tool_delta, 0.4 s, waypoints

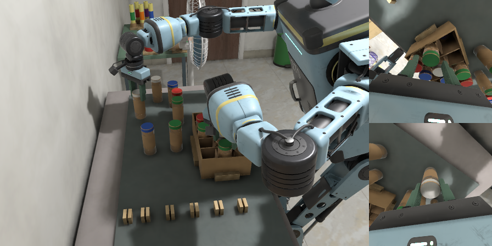R -198 610 1050, -1 100 0, -77 -1 64, 43. L 108 610 759, 14 98 17, -77 -1 64, 58. Base. Camera 752, -2 58 81, 100 3 0

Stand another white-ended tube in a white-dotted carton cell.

R490464416500500500495 L516536443500509500500
